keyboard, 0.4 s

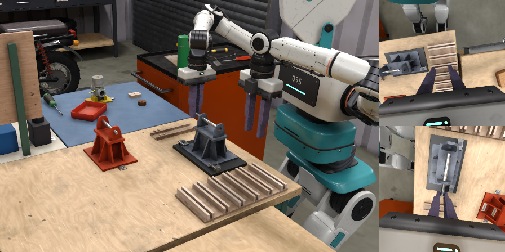R 44 604 1379, 0 100 0, -83 0 -56, 11. L 212 541 1132, 0 100 -1, 56 0 -83, 41. Camera 1583, 2 43 90, 100 -4 0

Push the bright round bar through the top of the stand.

R> d5 s7 x11
